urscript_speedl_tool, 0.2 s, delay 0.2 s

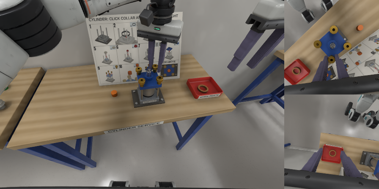R 326 227 314, 0 100 0, -98 0 -18, 62. L 52 286 378, 0 100 0, -93 0 38, 24. Base. Head 0 50. Camera 425, 0 77 64, 100 0 0

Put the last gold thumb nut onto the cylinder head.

speedl(in_tool([0.000, 0.000, 0.000, 0.00, 0.00, 0.00]), a=5) # right
rq_move(131) # right
speedl(in_tool([0.000, 0.000, 0.000, 0.02, 0.02, 0.05]), a=5) # left
rq_move(181) # left
set_base([0.000, 0.000, 0.00])
set_head([0.00, 0.00])
